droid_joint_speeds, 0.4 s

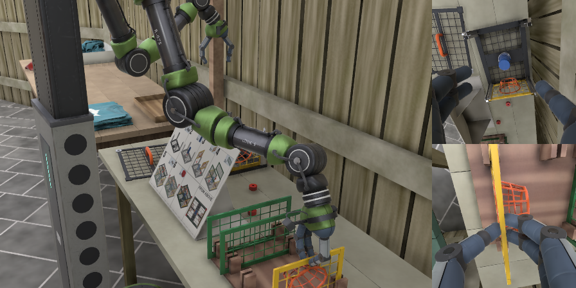R joints 69 13 73 -17 -57 -149, 244 -695 926, 1 12 -99, 8 99 12, 0, tips 0 -10 144, 12 7 146, -12 7 146. L joints 5 13 117 16 -92 161, 555 230 1183, 0 0 -100, 94 -34 0, 79, tips 0 49 146, 12 -48 147, -12 -48 147. Torso joints 832. Base. Camera -407 -1355 1582, 48 79 -38, 86 -52 0

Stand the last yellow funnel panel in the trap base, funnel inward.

[-0.03, -0.05, 0.57, 0.06, -0.51, -0.13, 1.00, 0.000, 0.006, -0.004, 0.000, -0.006, -0.004, 0.000, -0.007, -0.006, 0.00, 0.00, 0.00, 0.00, 0.00, 0.00, 0.37, 0.000, 0.000, 0.000, 0.000, 0.000, 0.000, 0.000, 0.000, 0.000, 0.000, 0.000, 0.000, 0.000]
